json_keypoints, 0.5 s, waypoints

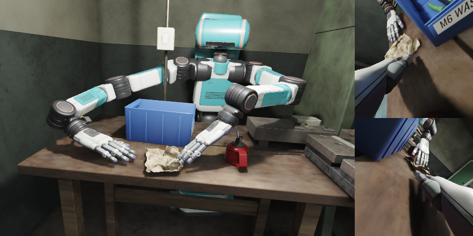R 594 -456 684, 12 29 -95, 36 88 31, 27, tips 56 104 74, 27 141 91, 4 151 96, -18 142 92, -39 120 81. L 634 -143 719, 11 14 -98, -9 99 13, 26, tips 55 -104 74, 27 -140 92, 4 -150 96, -17 -142 92, -40 -121 81. Camera 1205 -301 1036, -95 9 -29, 7 100 5
{"right": {"points": [580.5, -490.3, 797.8, 586.0, -476.5, 676.4, 602.7, -435.3, 690.9], "thumb": [55.5, 104.1, 74.2], "index": [26.7, 141.0, 91.4], "middle": [4.2, 150.7, 96.0], "ring": [-17.9, 141.8, 92.2], "little": [-39.4, 120.1, 81.3]}, "left": {"points": [620.8, -159.3, 837.1, 632.2, -120.0, 721.9, 636.2, -165.5, 716.0], "thumb": [55.0, -104.0, 74.0], "index": [27.2, -139.9, 92.4], "middle": [4.4, -150.3, 96.2], "ring": [-17.1, -141.7, 92.3], "little": [-39.7, -120.7, 80.7]}}

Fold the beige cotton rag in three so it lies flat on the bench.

{"right": {"points": [581.2, -491.9, 789.8, 586.4, -478.1, 668.5, 603.2, -437.0, 682.9], "thumb": [55.7, 104.5, 74.5], "index": [26.7, 140.7, 91.0], "middle": [4.2, 150.5, 95.9], "ring": [-18.0, 141.7, 92.3], "little": [-39.7, 119.5, 81.7]}, "left": {"points": [622.4, -161.7, 821.2, 632.0, -120.9, 707.7, 634.6, -150.9, 701.3], "index": [27.2, -139.4, 93.1], "middle": [8.3, -121.4, 119.1], "ring": [-17.1, -141.6, 92.4], "little": [-39.7, -120.3, 80.2]}}
